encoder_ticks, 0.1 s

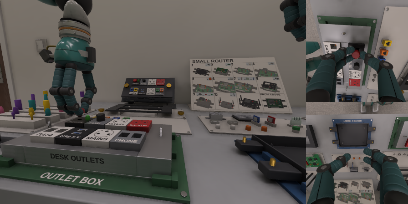R joints 127 85 -65 117 118 -104 -24, 414 -231 216, 0 0 -100, 0 100 0, 30, tips 0 -24 146, 12 23 147, -12 23 147. L joints 145 77 -113 118 -69 73 58, 448 210 74, -4 1 -100, 100 -4 -4, 12, tips 0 15 145, 12 -14 146, -12 -15 146. Torso joints 358. Base. Camera 184 10 133, 98 11 -16, 11 -99 0
3497,3017,1314,3380,3388,859,1776,30,0,-24,146,12,23,147,-12,23,147,3695,2929,759,3390,1265,2874,2708,12,0,15,145,12,-14,146,-12,-15,146,358,0,0,2048

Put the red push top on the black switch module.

3497,3017,1314,3380,3387,859,1776,31,0,-24,146,12,23,147,-12,23,147,3687,2930,760,3381,1269,2871,2696,0,0,8,143,12,-10,145,-12,-10,145,358,0,0,2048
